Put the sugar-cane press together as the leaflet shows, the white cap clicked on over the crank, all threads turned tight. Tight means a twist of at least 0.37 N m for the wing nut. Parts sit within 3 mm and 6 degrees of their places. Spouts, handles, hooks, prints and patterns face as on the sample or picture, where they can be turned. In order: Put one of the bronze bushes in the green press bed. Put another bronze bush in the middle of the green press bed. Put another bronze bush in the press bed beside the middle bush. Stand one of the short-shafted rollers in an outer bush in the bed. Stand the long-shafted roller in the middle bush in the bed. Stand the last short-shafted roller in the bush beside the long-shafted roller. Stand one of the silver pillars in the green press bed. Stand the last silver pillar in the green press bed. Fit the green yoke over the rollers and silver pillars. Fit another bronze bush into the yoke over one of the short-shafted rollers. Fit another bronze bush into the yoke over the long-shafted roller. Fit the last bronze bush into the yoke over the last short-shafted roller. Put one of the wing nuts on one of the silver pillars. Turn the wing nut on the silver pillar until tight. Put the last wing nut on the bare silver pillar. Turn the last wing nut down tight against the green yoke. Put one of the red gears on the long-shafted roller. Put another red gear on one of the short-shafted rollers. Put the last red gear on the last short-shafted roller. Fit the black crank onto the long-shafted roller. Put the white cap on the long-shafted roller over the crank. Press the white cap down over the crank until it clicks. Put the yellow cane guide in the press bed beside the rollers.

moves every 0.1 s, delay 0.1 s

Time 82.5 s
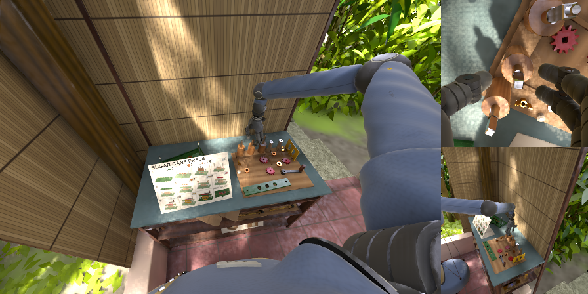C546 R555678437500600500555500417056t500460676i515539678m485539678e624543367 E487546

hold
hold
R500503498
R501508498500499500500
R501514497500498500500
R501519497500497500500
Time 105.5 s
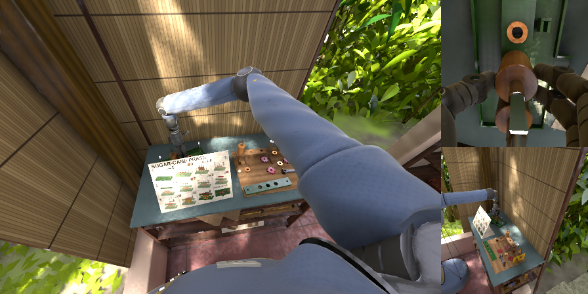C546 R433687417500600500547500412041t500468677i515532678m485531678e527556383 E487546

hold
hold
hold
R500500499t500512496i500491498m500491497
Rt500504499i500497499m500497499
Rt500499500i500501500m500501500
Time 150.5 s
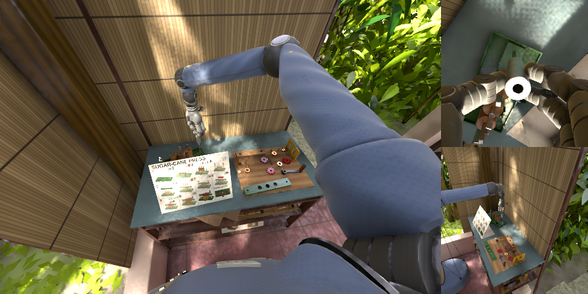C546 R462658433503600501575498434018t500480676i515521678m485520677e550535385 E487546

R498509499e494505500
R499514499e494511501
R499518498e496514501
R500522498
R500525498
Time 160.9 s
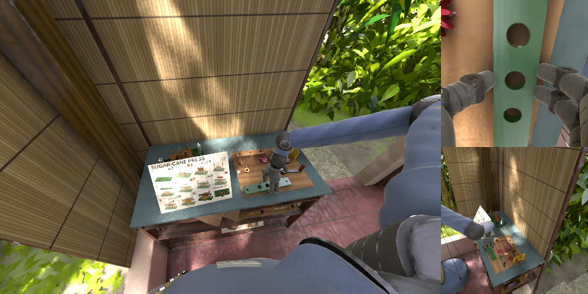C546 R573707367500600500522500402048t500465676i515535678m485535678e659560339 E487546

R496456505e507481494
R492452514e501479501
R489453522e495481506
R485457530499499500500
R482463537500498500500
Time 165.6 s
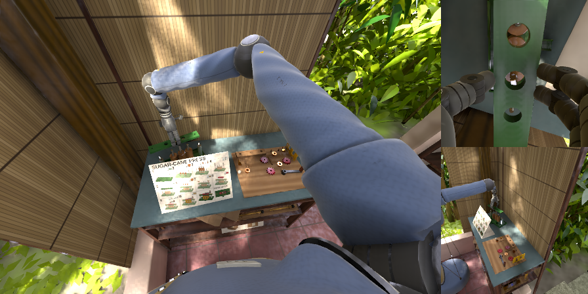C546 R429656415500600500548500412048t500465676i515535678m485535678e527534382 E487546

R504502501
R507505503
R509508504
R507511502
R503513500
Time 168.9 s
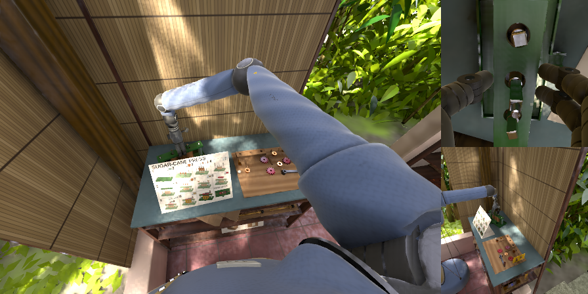C546 R433681417500600500548500412055t500461677i515539678m485539678e526550383 E487546

hold
hold
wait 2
R500495498
R500490498
R499481499
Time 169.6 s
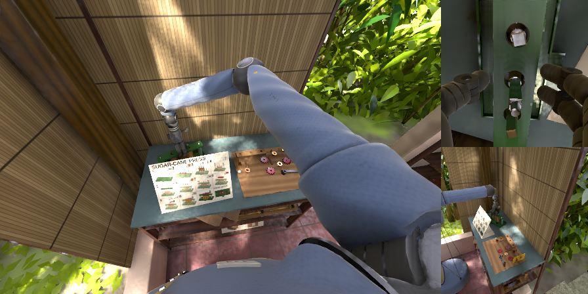C546 R433680417500600500548500412061t500457677i515541678m485541678e526549383 E487546

R500474499t500504500i500496500m500496500
R506467499t500507500i500494500m500494500
R515465499t500508499
R531475501t500503500i500498500m500498500e531483504
R545491501t500505500i500495500m500496500e542491505
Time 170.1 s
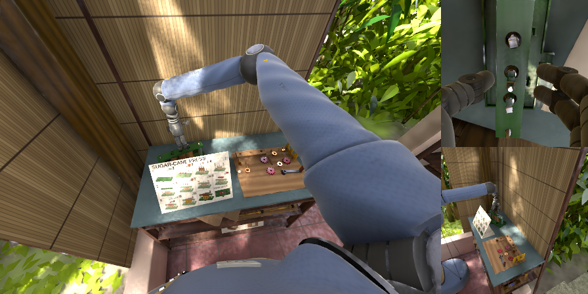C546 R437665417500600501548501412049t500464676i515536678m485536678e532540384 E487546

R552503502m500496500e544497504
R552511501i500496500m500496500
R550512500t500506499i500496500m500496500
R551513498t500515496i500489498m500489498
R551514495t500502500i500499500m500499500
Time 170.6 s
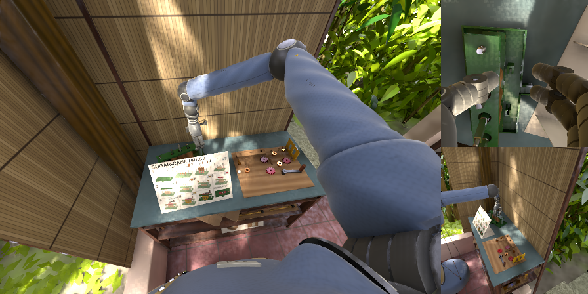C546 R465669418500600500548500412037t500471676i515530678m485530678e557538385 E487546

R551514494t500494502m500502501
R550514492t500491502i500505501e543507496
R550514490e542505494
R550513489e543505492
R549514487e545507490
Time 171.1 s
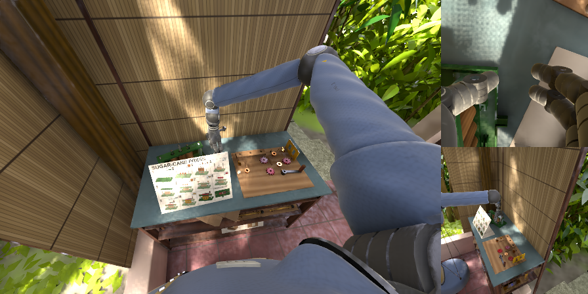C546 R493678415500600500548500412039t500469676i515530678m485530678e581541383 E487546

R549513485e543506489
R549514482
R548513481
R547514480
R545515481
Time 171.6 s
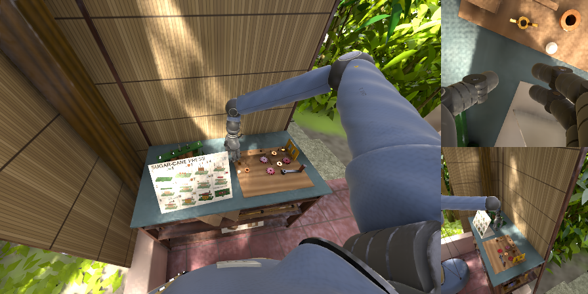C546 R520685406500600500548500412039t500468676i515530678m485530678e606543376 E487546

R542516482e535509484
R537517484e528509486
R530516487e527516486
R522514492e525523487
R515512495
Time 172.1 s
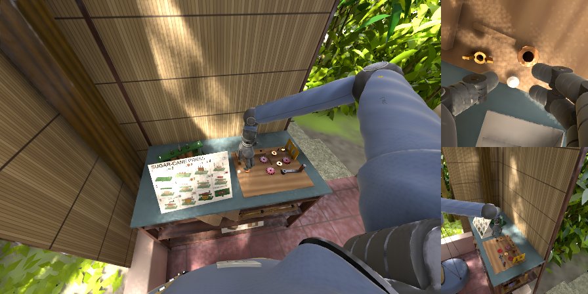C546 R540695398500600500548500412039t500468676i515530678m485530678e627551367 E487546

R509509497
R505505497
R503502497
R502501498
hold
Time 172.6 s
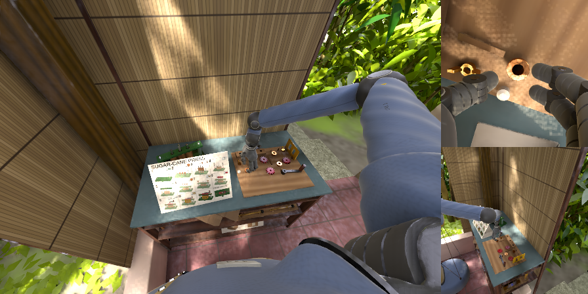C546 R544699397500600500548500412039t500468676i515530678m485530678e629554365 E487546

hold
hold
R499501498
R500505498500499500500
R501510498
R501512498
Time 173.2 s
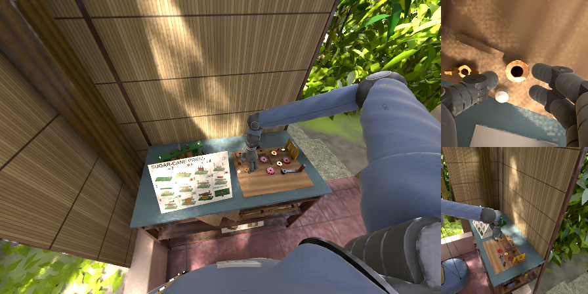C546 R544700397500600500548500412039t500468676i515530678m485530678e629555365 E487546

R500512498
R499510498
R499507498
R499504499
hold
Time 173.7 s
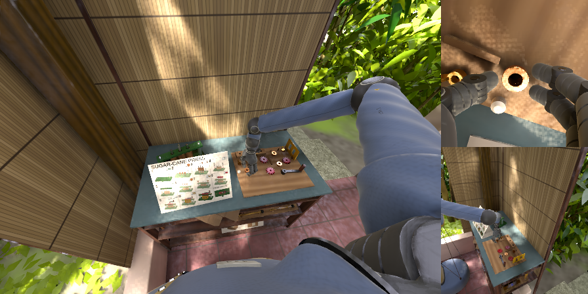C546 R545707397500600500549500413039t500468676i515530678m485530678e628559365 E487546

R499499499
Rt500504500i500496500m500496500
Rm500495500
Rt500504500i500496500m500495500
Rt500504500i500496500m500495500
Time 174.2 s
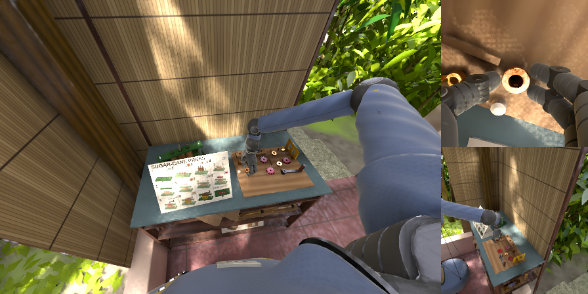C546 R544707397500600500549500413033t500472676i515527678m485527678e628559366 E487546

Rt500504500i500496500m500495500
Rt500504500i500496500m500495500
Rt500501500i500499500m500499500
Rt500504498i500497499m500497498
Rt500509497i500494498m500493498
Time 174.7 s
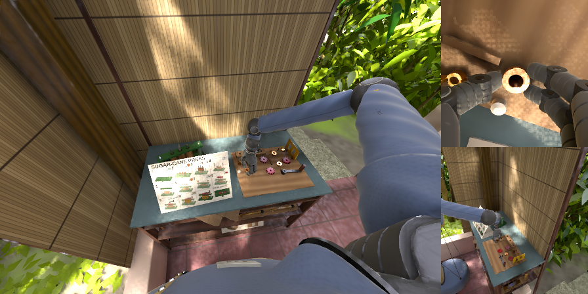C546 R544707397500600500549500413027t500474677i515524678m485523678e628559366 E487546

Rt500512496i500492497m500491497
hold
Ri500491497m500491497
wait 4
R500498499
hold
hold
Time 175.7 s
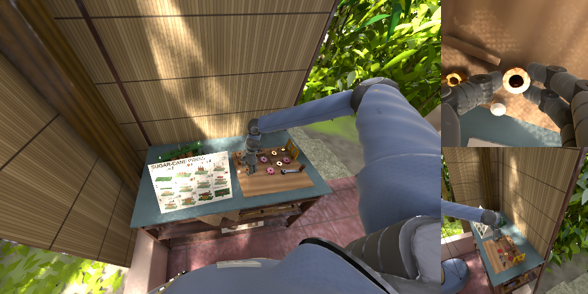C546 R545707397500600500549500413025t500476676i515523677m485522678e628559365 E487546

hold
R499494499
R498489499
R493485501
R486483503
R476481508
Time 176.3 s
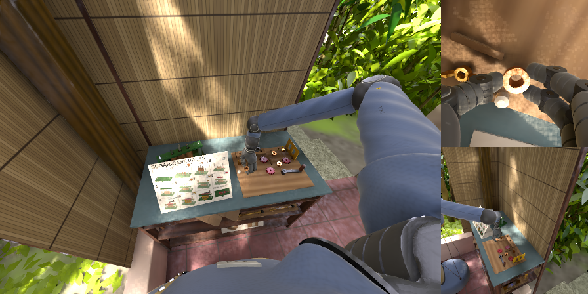C546 R543703397500600500548500413025t500476676i515524677m485522678e628557366 E487546

R467479513
R461478518e466490519
R457477520
R455477521
R455477521
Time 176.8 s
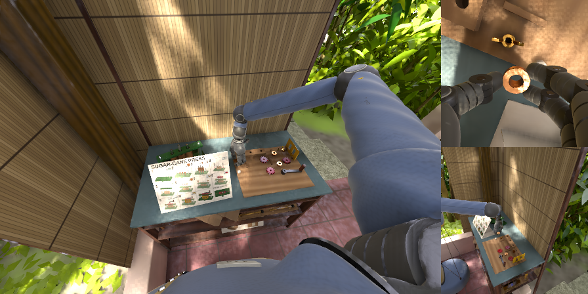C546 R521691408500600500549500413025t500476676i515523677m485522678e610551375 E487546

R454477519
R454477516
R452477513e458491513
R451477510e457490511
R451476507e459492509
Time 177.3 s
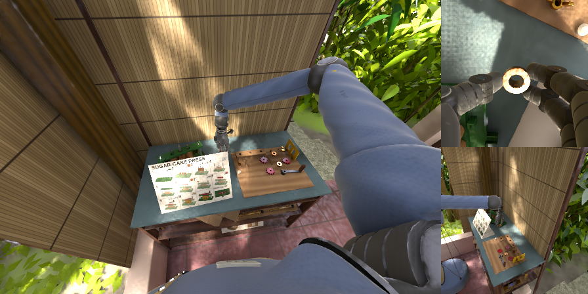C546 R499682416500600499549499413025t500476676i515523677m485522678e592550381 E487546

R452478503e461494507
R451473502
R450477497
R450477494
R451477491
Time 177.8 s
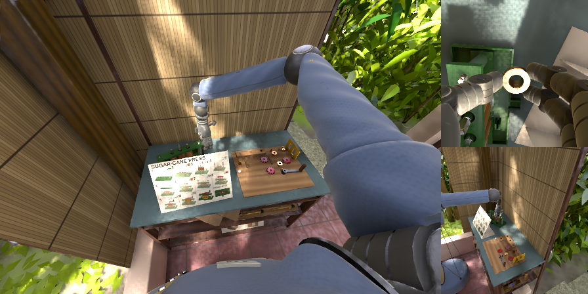C546 R473668417500600500549500413025t500476676i515523677m485522678e570541385 E487546

R451477488e456482500
R452478485e454476498
R452478484e457483497
R452481482e459492496
R452487483500501501500e458497495
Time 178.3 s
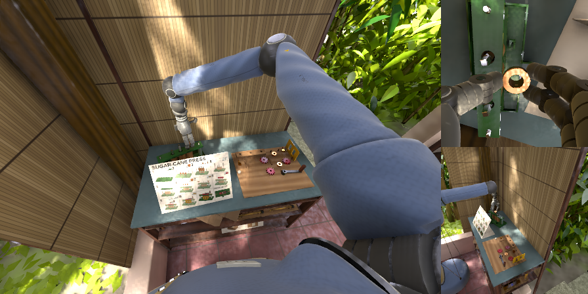C546 R444658410501600500549500413025t500476676i515523677m485522678e543533384 E487546

R453494486e457505495
R458502489e460511495
R466509492e465513495
R477512495
R486510498
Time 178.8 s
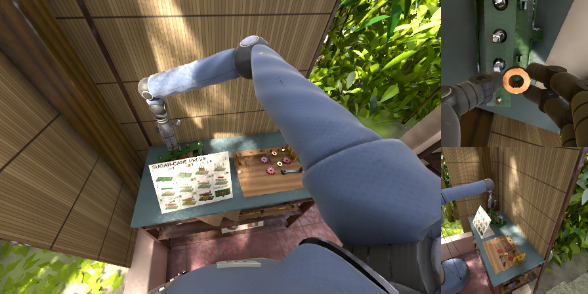C546 R425659405500600499548499412025t500476676i515523677m485522678e527535382 E487546

R491508498
R494505499
R495503499
R496502498
hold
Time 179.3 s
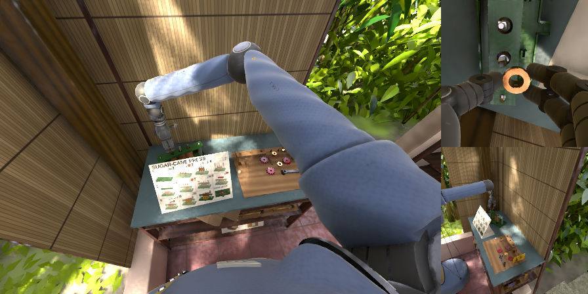C546 R421663405500600500548500412025t500476676i515523677m485522678e521538381 E487546

R498499499
R499499499
hold
hold
hold
R499500502500500499500
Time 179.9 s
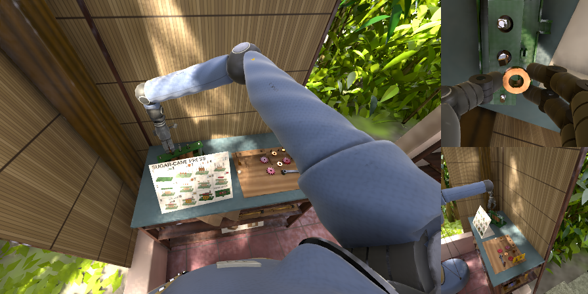C546 R421663405500600500548500412025t500476676i515523677m485522678e521539381 E487546

R499501507
R499502511
R499503512
R499503508501500500500
R500503503
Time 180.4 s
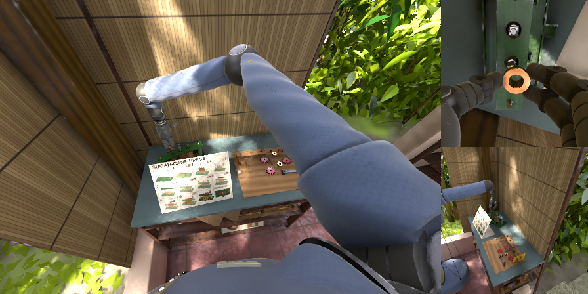C546 R421665410500600499548499412025t500476676i515523677m485522678e519540380 E487546

R500504500
R500505499
R499505498
R499506498
R499510498
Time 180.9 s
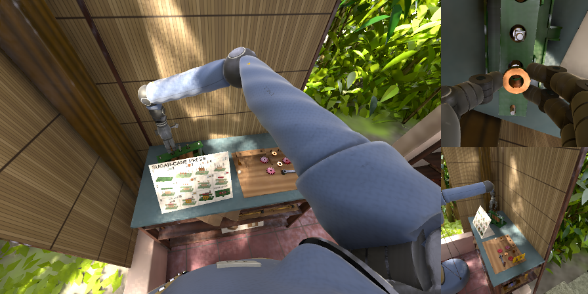C546 R421668411500600500548500412025t500476676i515523677m485522678e518542380 E487546

R500512499
R499511499
R499508499
R499507498
R499506498
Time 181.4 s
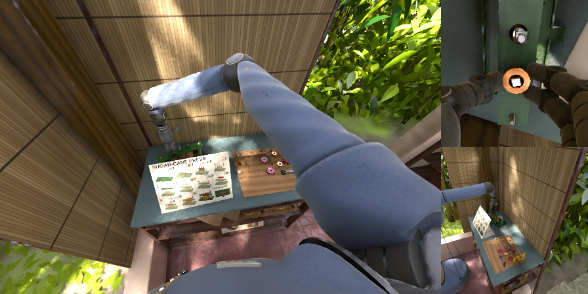C546 R421674411501600500548500412025t500476676i515523677m485522678e517546380 E487546

R499505498
R499505498
R500505499
R500504499
hold
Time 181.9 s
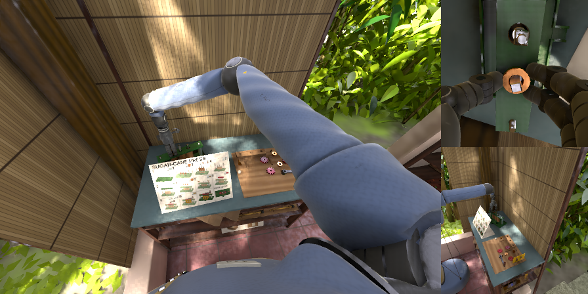C546 R421678411500600500548500412024t500476676i515523677m485521677e517549380 E487546

hold
Rt500506498i500496499m500496499
Rt500501500i500500501m500500501
Rt500499500i500502500m500502500
R500500498500500500500t500498500i500503500m500503500
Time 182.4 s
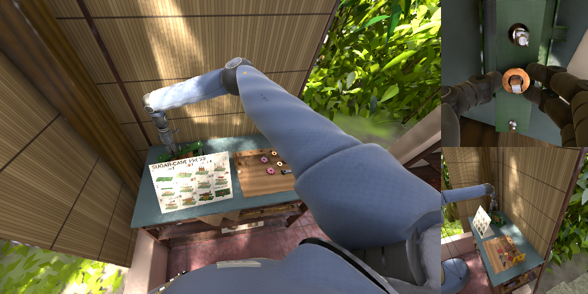C546 R421678411500600500548500412025t500475676i515523677m485521677e516549381 E487546

R500497498t500497500i500504500m500504500
R499492498
R499485499
R499481501m500503500
R496486506t500499500i500501501
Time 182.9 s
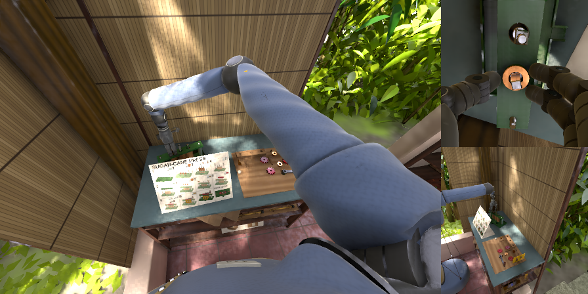C546 R421675411500600500548500412033t500471677i515527677m485525677e517547380 E487546

R493494510m500503501
R494502508
R497507504i500501500
R499510500
R500510499e495507499
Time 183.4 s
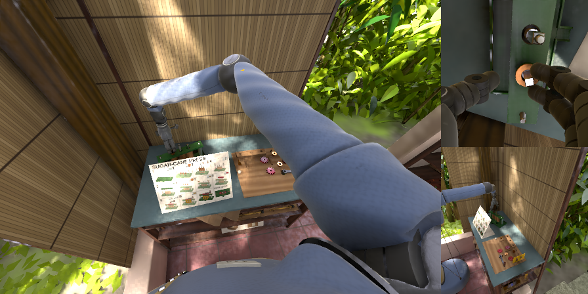C546 R419673415500600500548499412036t500470677i515529678m485529678e514547380 E487546

R500510498
R499510498
R499512498
R499514499
hold
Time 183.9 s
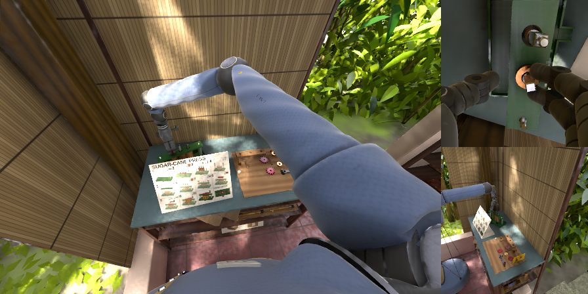C545 R419676416501600499548499412035t500470677i515527677m485527677e512548380 E487546

Rm500503502
R499513499i500503503m500503503
hold
hold
R499509499m500503503
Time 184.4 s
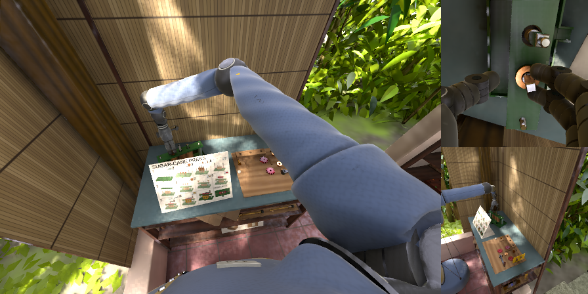C545 R418676416501600498548497412035t500470677i515528677m485528676e511549380 E487546

R499504499i500503504m500504504
R499494498i500503503
R500482497
R504471497m500501500
R510465497501499501500t500498500i500502500m500499498
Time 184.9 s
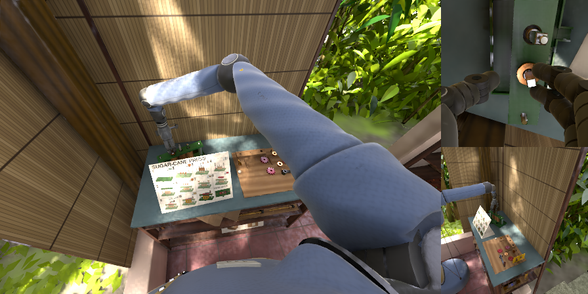C546 R419671415501600499548499412039t500470677i515531680m485532680e514546379 E487546

R523466497501497500500i500500499
R535471497500496500500i500499498
R545481499499496500500e542482507
R551492499499496500500
R553501498500496499500
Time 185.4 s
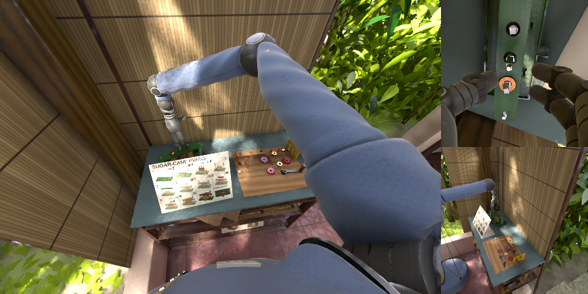C546 R436657415500600500553500415039t500468677i515530678m485530678e531533383 E487546

R553507498500496499500
R552510497499496500500
R552511497499496500500
R552512497500496499500e542504500
R552512497500496499500e542502498
